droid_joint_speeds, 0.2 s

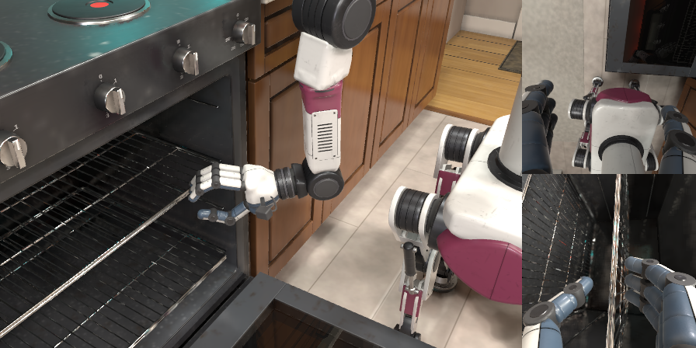R joints 72 14 5 68 36 84 8, 492 -513 560, 60 -78 -20, 12 -16 98, 39, tips 0 -29 145, 23 28 146, 0 27 146, -23 27 146. L joints 120 19 50 129 80 53 17, 387 80 775, 0 0 -100, 0 -100 0, 126, tips 0 76 145, 23 -74 147, 0 -74 147, -23 -74 147. Torso joints 146. Camera 1115 30 1168, -70 -46 -55, -55 84 0

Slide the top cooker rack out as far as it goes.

[-0.11, 0.20, -0.10, -0.54, -0.12, -0.49, -0.09, 0.76, 0.000, 0.014, 0.000, 0.000, -0.015, 0.000, 0.000, -0.016, 0.000, 0.000, -0.016, 0.000, 0.00, 0.00, 0.00, 0.00, 0.00, 0.00, 0.00, 0.00, 0.000, 0.000, 0.000, 0.000, 0.000, 0.000, 0.000, 0.000, 0.000, 0.000, 0.000, 0.000, 0.000]
